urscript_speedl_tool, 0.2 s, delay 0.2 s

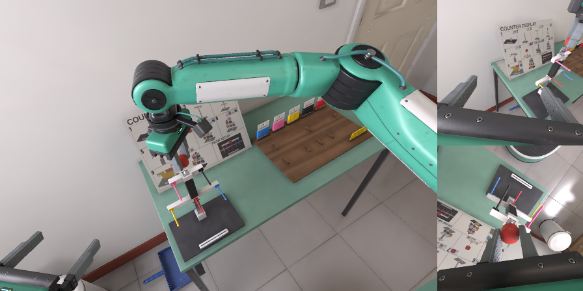R -136 421 344, 0 100 0, -34 0 -94, 29. L -342 415 153, 8 40 91, 99 9 -13, 110. Base. Camera 1515, -8 74 67, 99 11 0

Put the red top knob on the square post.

speedl(in_tool([0.001, 0.000, 0.010, 0.01, 0.01, -0.02]), a=5) # right
rq_move(255) # right
speedl(in_tool([0.000, 0.000, 0.000, 0.00, 0.00, 0.00]), a=5) # left
rq_move(0) # left
set_base([0.000, 0.000, 0.00])
